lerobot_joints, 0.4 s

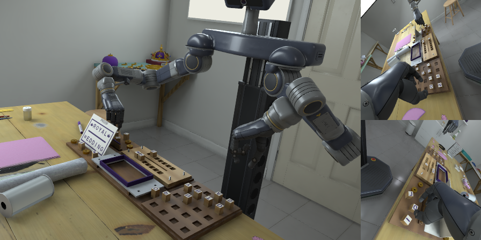R joints 74 64 -76 85 99 -92 -77, 421 -314 72, 0 0 -100, 7 100 0, 13, tips 15 27 124, 15 67 126, 7 43 74, -10 40 66, -22 39 59. L joints 74 67 -57 91 99 -103 -55, 415 330 186, 0 0 -100, -31 95 0, 13, tips 15 -27 124, 15 -66 125, 6 -43 74, -10 -40 66, -22 -39 60. Torso joints 487. Base. Camera 1062 742 530, -66 -69 -32, -74 66 10
{"right_j1.pos": 74.0, "right_j2.pos": 63.6, "right_j3.pos": -76.5, "right_j4.pos": 84.7, "right_j5.pos": 98.6, "right_j6.pos": -92.2, "right_j7.pos": -76.8, "right_grip.pos": 13, "right_thumb_x.pos": 14.9, "right_thumb_y.pos": 27.4, "right_thumb_z.pos": 124.2, "right_index_x.pos": 14.9, "right_index_y.pos": 66.8, "right_index_z.pos": 125.6, "right_middle_x.pos": 6.5, "right_middle_y.pos": 43.4, "right_middle_z.pos": 74.1, "right_ring_x.pos": -9.8, "right_ring_y.pos": 40.0, "right_ring_z.pos": 65.9, "right_little_x.pos": -21.5, "right_little_y.pos": 38.9, "right_little_z.pos": 59.4, "left_j1.pos": 73.5, "left_j2.pos": 67.2, "left_j3.pos": -56.7, "left_j4.pos": 91.2, "left_j5.pos": 99.1, "left_j6.pos": -102.9, "left_j7.pos": -55.0, "left_grip.pos": 13, "left_thumb_x.pos": 15.3, "left_thumb_y.pos": -26.8, "left_thumb_z.pos": 124.3, "left_index_x.pos": 15.4, "left_index_y.pos": -66.2, "left_index_z.pos": 125.0, "left_middle_x.pos": 6.4, "left_middle_y.pos": -43.4, "left_middle_z.pos": 74.2, "left_ring_x.pos": -10.0, "left_ring_y.pos": -39.8, "left_ring_z.pos": 65.9, "left_little_x.pos": -21.7, "left_little_y.pos": -39.2, "left_little_z.pos": 59.5, "t1.pos": 487.4, "forward.pos": 0.0, "left.pos": 0.0, "turn_left.pos": 0.0}

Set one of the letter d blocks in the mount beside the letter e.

{"right_j1.pos": 74.0, "right_j2.pos": 63.3, "right_j3.pos": -76.6, "right_j4.pos": 84.4, "right_j5.pos": 98.3, "right_j6.pos": -92.1, "right_j7.pos": -77.2, "right_grip.pos": 13, "right_thumb_x.pos": 14.7, "right_thumb_y.pos": 27.9, "right_thumb_z.pos": 124.1, "right_index_x.pos": 14.7, "right_index_y.pos": 66.4, "right_index_z.pos": 125.5, "right_middle_x.pos": 6.5, "right_middle_y.pos": 43.5, "right_middle_z.pos": 74.3, "right_ring_x.pos": -9.9, "right_ring_y.pos": 39.9, "right_ring_z.pos": 65.0, "right_little_x.pos": -21.4, "right_little_y.pos": 38.9, "right_little_z.pos": 59.5, "left_j1.pos": 73.5, "left_j2.pos": 67.2, "left_j3.pos": -56.7, "left_j4.pos": 91.2, "left_j5.pos": 99.1, "left_j6.pos": -102.9, "left_j7.pos": -55.0, "left_grip.pos": 13, "left_thumb_x.pos": 15.4, "left_thumb_y.pos": -26.9, "left_thumb_z.pos": 124.3, "left_index_x.pos": 15.2, "left_index_y.pos": -66.6, "left_index_z.pos": 125.0, "left_middle_x.pos": 6.3, "left_middle_y.pos": -43.1, "left_middle_z.pos": 74.8, "left_ring_x.pos": -10.0, "left_ring_y.pos": -39.9, "left_ring_z.pos": 66.6, "left_little_x.pos": -21.1, "left_little_y.pos": -39.3, "left_little_z.pos": 60.2, "t1.pos": 487.5, "forward.pos": 0.0, "left.pos": 0.2, "turn_left.pos": 0.0}
